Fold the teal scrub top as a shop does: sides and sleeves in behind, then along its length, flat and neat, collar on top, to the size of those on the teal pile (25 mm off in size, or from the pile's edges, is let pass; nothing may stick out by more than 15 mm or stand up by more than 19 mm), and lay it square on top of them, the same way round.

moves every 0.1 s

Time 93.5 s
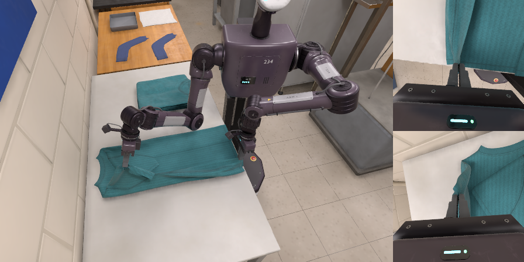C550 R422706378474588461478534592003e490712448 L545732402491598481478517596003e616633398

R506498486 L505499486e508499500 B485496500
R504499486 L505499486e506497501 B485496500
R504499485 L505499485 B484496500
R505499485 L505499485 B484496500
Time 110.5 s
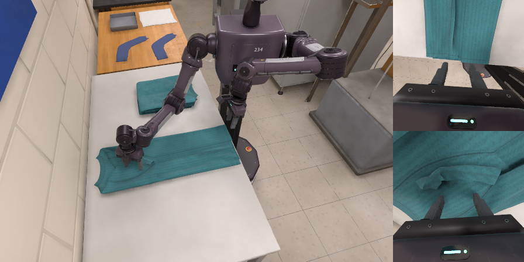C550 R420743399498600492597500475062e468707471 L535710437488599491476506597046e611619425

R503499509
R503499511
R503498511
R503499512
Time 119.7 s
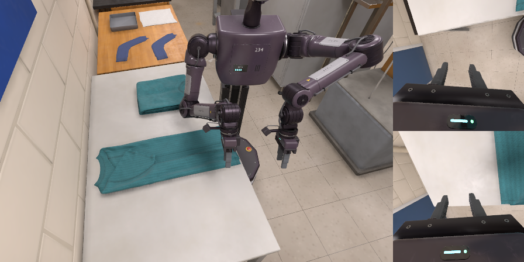C550 R526708380500590456500544590044e487710465 L581708380500593463501537593046e643614435

hold
B500500499
B502501494
B505503486
L499500501 B509505478
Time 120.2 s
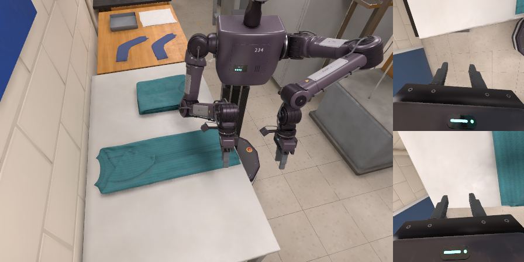C550 R523708380498590456503544590044e486710466 L578708378499593463503537593046e641614432

B512506470
B514507463
B517509457
B520510450
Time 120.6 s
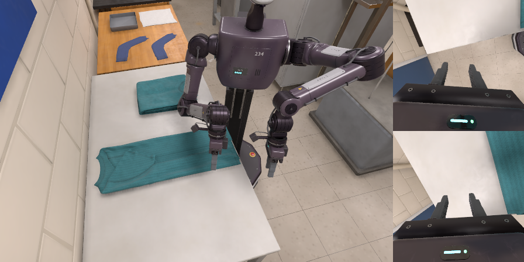C550 R510708377493590456514544589044e484710467 L565708369494593464514537592046e635614417

B522511444
B524512439
B526512434
B527513429
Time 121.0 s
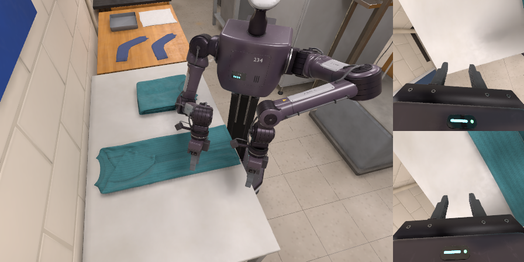C550 R492708377486590458528544585044e481710470 L545708359488593465529537588046e620614393

L499499501 B529514426
B530514423
B531514421
B532515419
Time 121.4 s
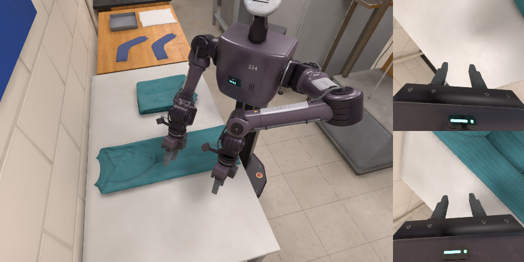C550 R464708383475590463550544574044e479710475 L510708352479593469552537577046e595614367

B532515418
B532515418
B532515419
B531515421
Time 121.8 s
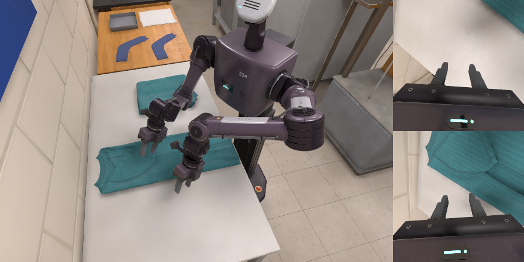C550 R440708395467590471567544560044e477711481 L477708354472593476569537562046e563614347

B530514423
B529514425
B528513429
B526512434
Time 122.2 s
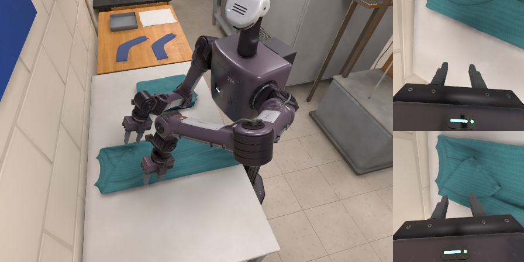C550 R421708411461590479579544543044e477711486 L448708362468593482582537544046e530614336

B524512439
B522511444
R501499501 B520510449
B517508456
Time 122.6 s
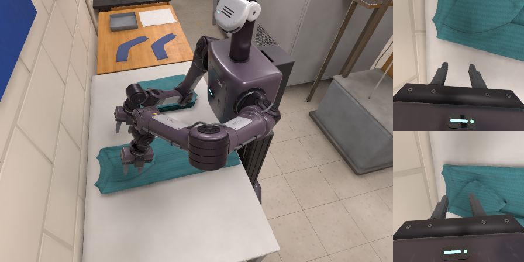C550 R410708425458590486585544529044e478711490 L428708373465593488588537530046e503614333

B514507463
B511506471
B508505478
B506503485
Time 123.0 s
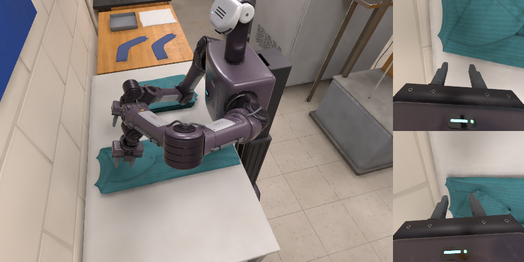C550 R405708433457590489587544522044e479711492 L419708380464593491590537523046e489614334

B503502493
hold
hold
hold
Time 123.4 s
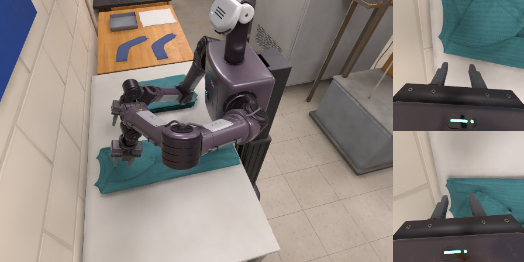C550 R405708434457590490587544521044e479711492 L419708380464593491590537522046e487614334

hold
hold
R498501499500500499500 L498501500500500499500
R496503497500500498500 L495503500
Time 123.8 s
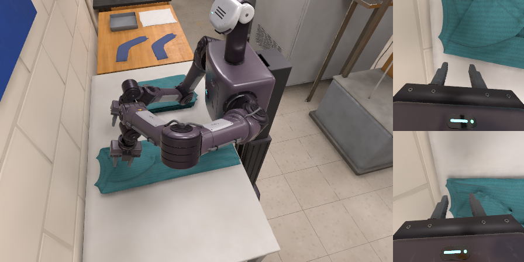C550 R404708433458590490588543521044e478710492 L418708380465593491591536522046e487614334

R492506495501500497500 L490506499501500497500
R488509494502500496500 L486509498501500496500
R485512493501500494500 L483511498501500495500
R484514492501500494500 L482513498502500495500
